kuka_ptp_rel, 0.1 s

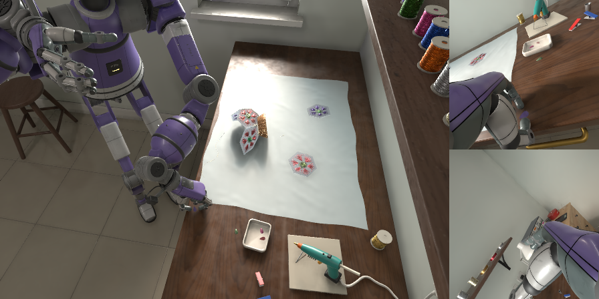R joints 114 58 -48 144 -140 80 -29, 474 -99 1309, 62 78 -10, 78 -62 2, 96, tips 15 -12 123, 21 106 124, 4 106 125, -13 107 122. L joints 80 2 -80 69 19 -101 127, 538 -4 745, 9 -5 -99, -49 -87 1, 9, tips 18 -30 106, 18 -64 107, 7 -44 74, -10 -40 66. Torso joints 414. Camera 956 -173 1590, -52 36 -78, 57 82 -1

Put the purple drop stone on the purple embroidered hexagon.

L: GRIP(2.4)
